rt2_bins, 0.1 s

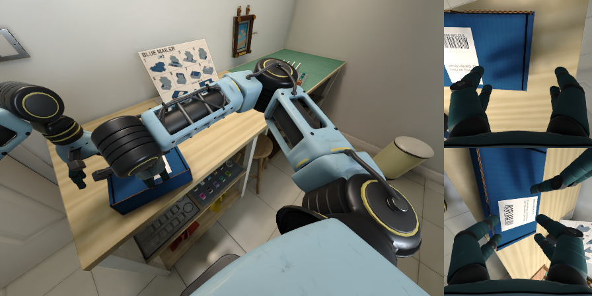R 438 -37 939, 56 -4 -82, 82 -5 57, 57, tips 18 -37 131, 19 36 131, -19 37 131, -19 -37 131. L 522 78 913, 0 -6 -100, 6 100 -6, 112, tips 19 66 131, 19 -62 132, -19 -55 134, -19 66 131. Base. Head -36 47. Camera 119 -47 1275, 55 -40 -73, -59 -81 0

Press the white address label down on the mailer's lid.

0 132 128 127 129 141 128 125 128 128 128 128 128 128 128 128 128 128 128 128 121 141 134 128 128 127 0 128 128 128 128 128 128 128 127 127 128 128 128 128 128 128 128 128
